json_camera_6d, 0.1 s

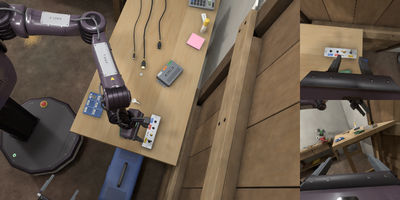R -360 358 1051, 49 -77 42, 80 58 14, 110. L -29 135 1024, 41 45 80, -30 89 -34, 52. Camera 1129, 8 -33 -94
{"right": {"position": [-0.360, 0.358, 1.051], "rotation": [0.347, -0.269, -0.898, 0.802, 0.582, 0.136], "gripper": 0.110}, "left": {"position": [-0.029, 0.135, 1.024], "rotation": [0.862, 0.102, -0.496, -0.303, 0.889, -0.344], "gripper": 0.052}}

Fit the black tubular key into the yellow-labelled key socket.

{"right": {"position": [-0.361, 0.357, 1.051], "rotation": [0.347, -0.270, -0.898, 0.802, 0.582, 0.134], "gripper": 0.110}, "left": {"position": [-0.040, 0.121, 1.010], "rotation": [0.863, 0.103, -0.495, -0.303, 0.889, -0.343], "gripper": 0.060}}
